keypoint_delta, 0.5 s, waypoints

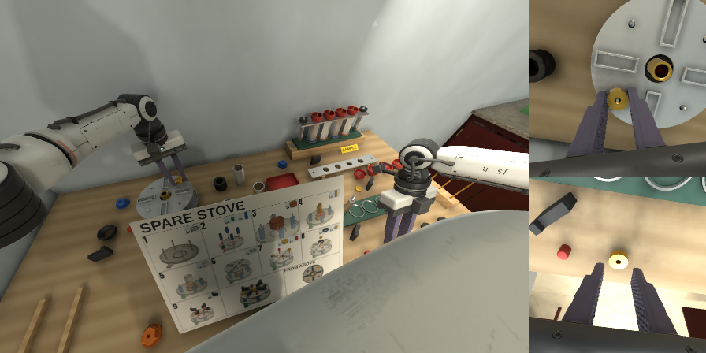R 378 501 200, 12 91 -39, 95 0 30, 37. L -299 465 396, 0 100 0, -81 0 -59, 27. Base. Head -24 49. Camera 1368, 0 75 66, 100 0 0

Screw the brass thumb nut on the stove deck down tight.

R500500500 L500500500477500520524500480 B500500500
